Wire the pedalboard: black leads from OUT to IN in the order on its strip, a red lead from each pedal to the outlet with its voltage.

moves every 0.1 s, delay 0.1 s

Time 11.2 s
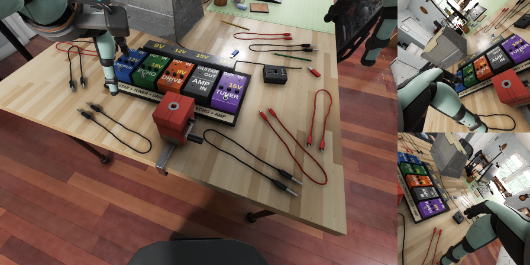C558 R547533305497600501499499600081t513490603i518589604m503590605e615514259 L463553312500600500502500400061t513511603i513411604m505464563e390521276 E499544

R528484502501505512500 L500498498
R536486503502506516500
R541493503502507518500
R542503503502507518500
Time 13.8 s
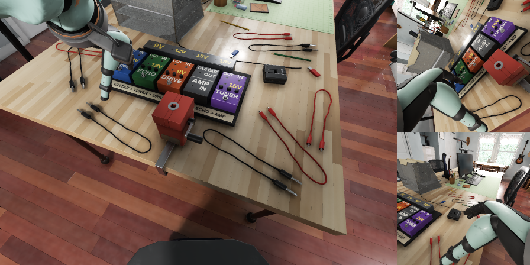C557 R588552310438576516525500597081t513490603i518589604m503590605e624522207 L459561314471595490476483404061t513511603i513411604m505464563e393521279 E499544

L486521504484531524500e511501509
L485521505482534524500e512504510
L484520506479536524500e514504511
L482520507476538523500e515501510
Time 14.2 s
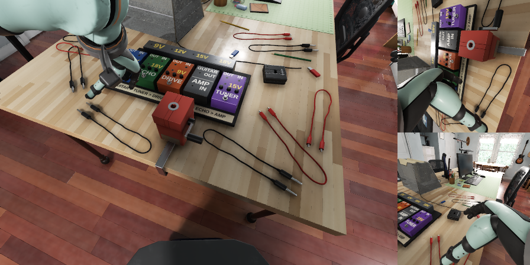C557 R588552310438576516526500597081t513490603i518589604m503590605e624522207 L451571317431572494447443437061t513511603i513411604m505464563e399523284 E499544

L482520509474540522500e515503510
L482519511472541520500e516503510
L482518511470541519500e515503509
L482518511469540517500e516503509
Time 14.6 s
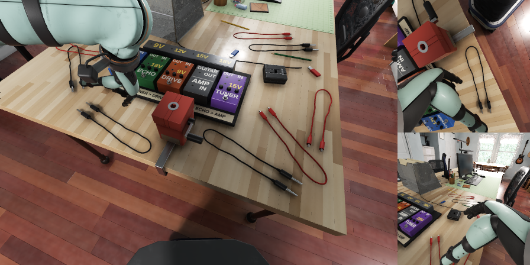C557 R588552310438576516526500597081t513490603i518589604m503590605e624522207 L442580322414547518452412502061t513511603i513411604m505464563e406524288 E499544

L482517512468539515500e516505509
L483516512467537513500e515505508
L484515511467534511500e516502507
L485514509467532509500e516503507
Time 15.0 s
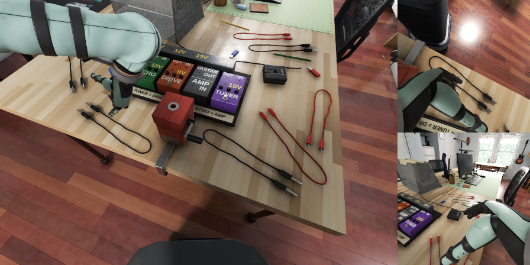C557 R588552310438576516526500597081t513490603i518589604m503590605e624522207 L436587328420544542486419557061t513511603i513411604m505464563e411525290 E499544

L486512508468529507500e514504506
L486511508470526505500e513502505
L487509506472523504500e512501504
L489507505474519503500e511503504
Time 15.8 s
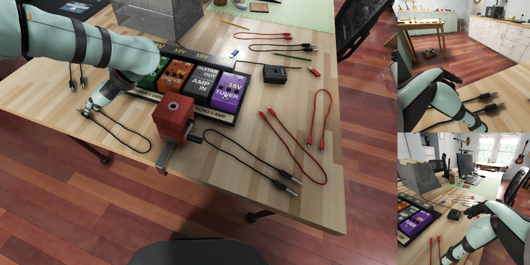C558 R588552310438576516525500597081t513490603i518589604m503590605e624522207 L426597334445573540551492585061t513511603i513411604m505464563e421525294 E499544

L496501501493505501500e504502501
Le502503501
hold
L499498498500500500500
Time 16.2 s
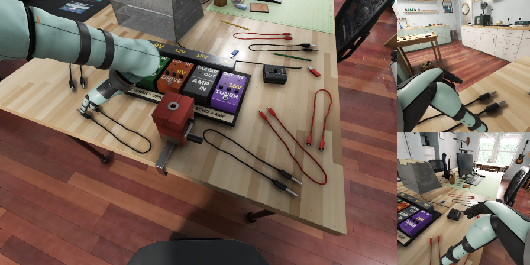C557 R588552310438576516525500597081t513490603i518589604m503590605e624522207 L425598335447576536557500582061t513511603i513411604m505464563e422526294 E499544

hold
hold
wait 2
L498498498
R499498499
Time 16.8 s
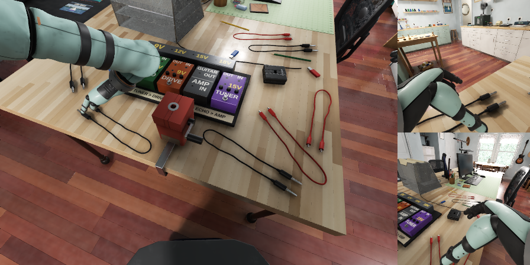C557 R588553310438576516525500597081t513490603i518589604m503590605e624522207 L425598335447576536557500582061t513511603i513411604m505464563e422526294 E499544

L499498499
hold
hold
L499502499t500498501i500502501
L499506499t500493501i500507501
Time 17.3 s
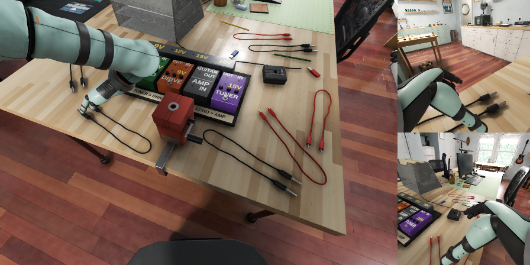C557 R588553310438576516525500597081t513490603i518589604m503590605e624522207 L425598335447576536557500582061t513511603i513411604m505464563e422526294 E499544

L499511499t500490498i500511496
L499514498t500489496i499509496
L499512498t501485501i500510501m500500499
L499508499t501505502i500495501
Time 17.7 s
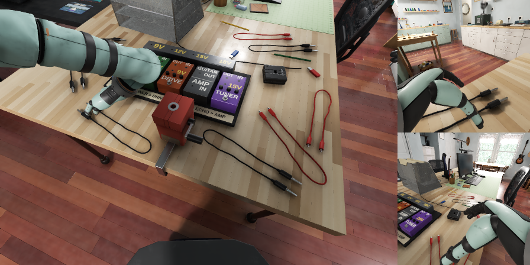C557 R588553310438576516525500597081t513490603i518589604m503590605e624522207 L425603335446576536556500583044t512500602i513424602m505464563e422529295 E499544

L500503499t501505500i500500496
L500500499500500499500t500507496
Lt500500496m500500501
Lt500496493
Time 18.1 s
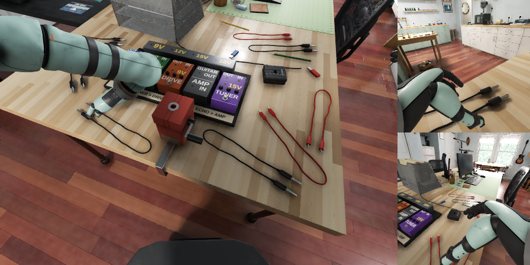C557 R588552310438576516525500597081t513490603i518589604m503590605e624522207 L425605335447577536557500583045t513501604i513424600m505464562e422531296 E499544

L498499499t500482500i501515499m500500499
L496500502t499499498i500500499m500499500
L493502505t500502498i500496500m500499500
L488506511m500500501
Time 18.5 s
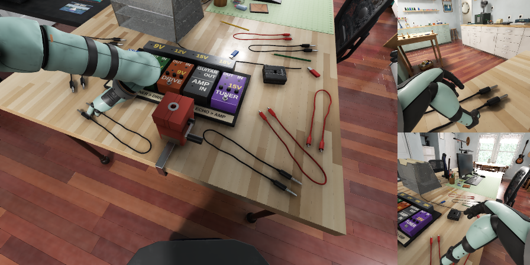C557 R588553310438576516525500597081t513490603i518589604m503590605e624522207 L423606336447577536556500583037t513495600i513427599m505463562e421533296 E499544

L483509516i500497500
L481510518500501500500
L482511517
L485511513501501500500
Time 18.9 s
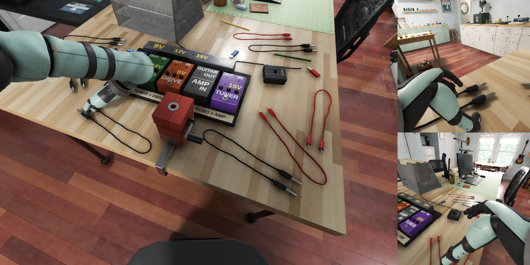C557 R588552310438576516525500597081t513490603i518589604m503590605e624522207 L417610343447577536557500582041t513497599i513424599m505463563e420538296 E499544

L490511508
L494511504
L497511501
L498508500
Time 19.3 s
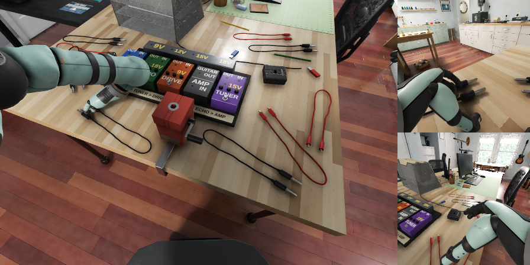C557 R588552310438576516525500597081t513490603i518589604m503590605e624522207 L413616347447577536557500582041t513497599i513424599m505463563e420545296 E499544

L499505499t500498497i500502497
L500502501t500495500i501505500m500500499
L500501504t500489499i501511499m500500497
L500501504t500483498i501516497
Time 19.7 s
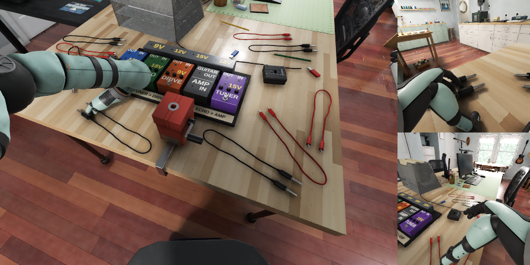C557 R588552310438576516525500597081t513490603i518589604m503590605e624522207 L413619348447577537557500582036t513494598i513428598m505463562e421548297 E499544

L500501503t501485498i501514497m500500497
L499501502t500489497i501510497m500500497
L498501501t500493498i501505498
L498500499t499499498i500500498m500501500
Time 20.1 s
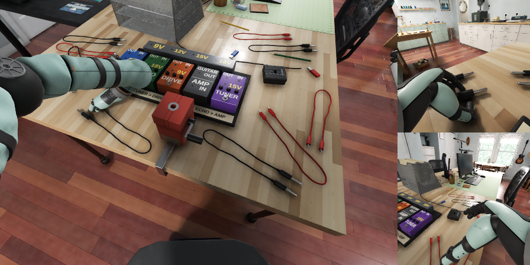C557 R588553310438576516525500597081t513490603i518589604m503590605e624522207 L413620350447577537557500582011t514477595i515445594m505463558e423550297 E499544

L498500497t499505497i499495498m500500503
L498500496t499509498i499492498m500500504
L498500496t500503497i500498498m500500502
L498500496t500502498i500499499m500500503
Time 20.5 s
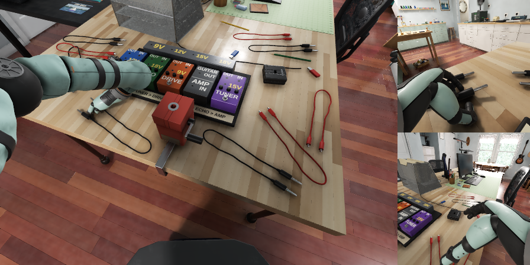C557 R588552310438576516525500597081t513490603i518589604m503590605e624522207 L413620349447577537557500582018t514482592i514439592m505464560e422550297 E499544

L497500496t500497499i500503500
L497499497t500496499i500504499m500500502
L497499497t501491497i501508497m500499498
L497500497t501487496i502511495m500500497
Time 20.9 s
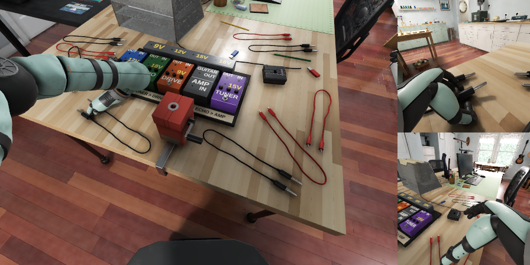C557 R588553310438576516525500597081t513490603i518589604m503590605e624522207 L412620348447577537557500582013t514479590i514443591m505464561e421549297 E499544

L497500496t502489496i502510496
L497499496t501491497i501508497m500500497
L497498497t500495499i500504500
Lt500496499m500500497
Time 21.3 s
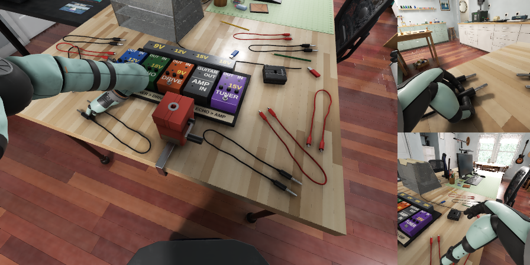C557 R588552310438576516525500597081t513490603i518589604m503590605e624522207 L411620346447577537557500582002t515471589i515449589m505463557e419549296 E499544

L499499498t500501501i500500501
Lt500501500i500501500m500500498
Lt500498499i500503499m500499498
hold
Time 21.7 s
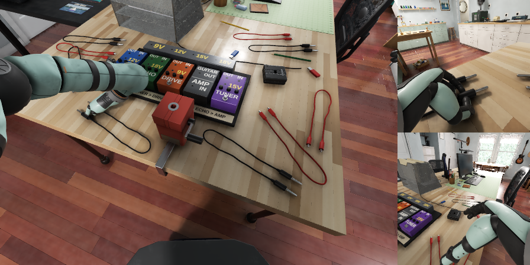C557 R588552310438576516525500597081t513490603i518589604m503590605e624522207 L411620346447577537557500582003t515472589i515449590m505463554e419549296 E499544

L500496499t501494498i501505498
L500492499i501505498
L499484499
L499476499i501506498e498483499
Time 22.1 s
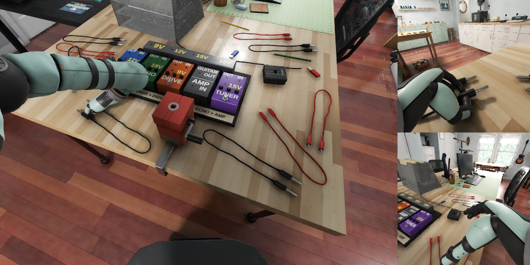C557 R588552310438576516525500597081t513490603i518589604m503590605e624522207 L411617346447577537557500582003t515471589i515449590m505463553e418546296 E499544

L499466499e499475499
L499458498t500494498
L499453498t500493498i501507497
L498453499t501492497i502508496
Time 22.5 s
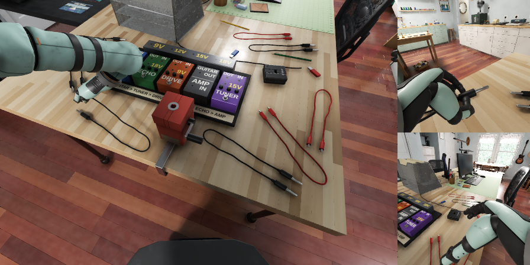C558 R588552310438576516525500597081t513490603i518589604m503590605e624522207 L411600346448577537558500582003t514471590i515449591m505463553e416532294 E499544

L498454499t501490496i502510495
L499457499t501489494i502511493
L499467499t502487493i502512492
L499479499t501491496i501509495m500499499
